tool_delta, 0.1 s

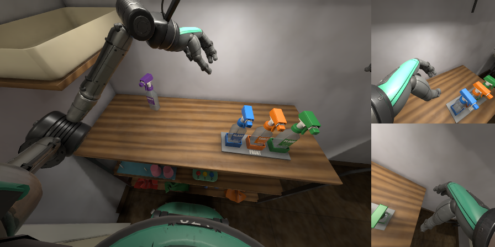R 543 193 306, 0 100 0, 28 0 96, 96, tips 15 -12 123, 21 106 124, 4 106 125, -13 107 122, -28 104 102. L 71 180 374, 64 77 -7, -28 15 -95, 42, tips 15 -18 124, 24 -75 126, 6 -75 125, -10 -40 66, -21 -39 59. Base. Camera 544, -1 78 62, 100 1 0

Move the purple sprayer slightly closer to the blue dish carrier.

R500500500t500500500 L462495473519499477500t500500500i500499500r500500500l499500499 B500500500
